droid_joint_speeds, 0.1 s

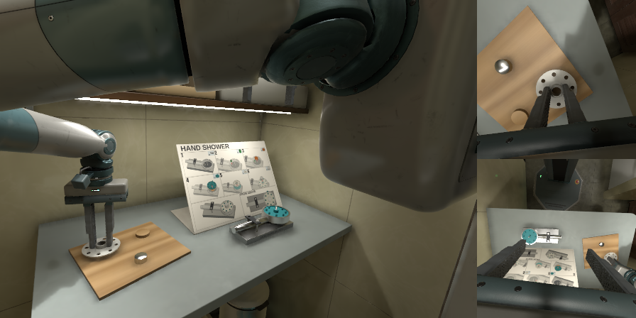R joints 136 10 -102 121 131 -68 98, 356 38 433, -1 -1 -100, 1 100 -1, 128. L joints 62 64 -85 105 72 -74 29, 519 419 34, 0 0 -100, 24 97 0, 26. Torso joints 835. Base. Camera -113 429 406, 81 -54 -22, -54 -84 8

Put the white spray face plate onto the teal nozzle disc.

[0.00, 0.00, 0.00, 0.00, 0.00, 0.00, 0.00, 0.00, 0.05, -0.06, 0.04, 0.32, -0.03, -0.20, 0.43, 1.00, 0.000, 0.000, 0.000, 0.00]
